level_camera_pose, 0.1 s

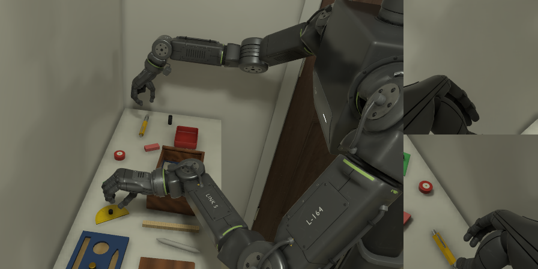R -124 614 1042, 22 97 7, -95 23 -21, 24, tips 13 21 104, 20 58 105, 5 58 105, -8 34 56, -18 33 50. L -148 602 568, -64 75 -14, 76 64 -4, 20, tips 15 0 104, 17 -32 94, 4 -34 92, -9 -32 89, -18 -35 82. Base. Camera 1516, 7 57 82, 99 -12 0
R469654511522597507405523479024t500500500i500500500m500500500r500500500l500500500 L463650392436575486576564496020t500500500i500500500m500500500r500500500l500500500 B500500500

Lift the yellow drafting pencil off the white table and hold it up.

R472662519536593497407536496024 Lr500500501l500499501
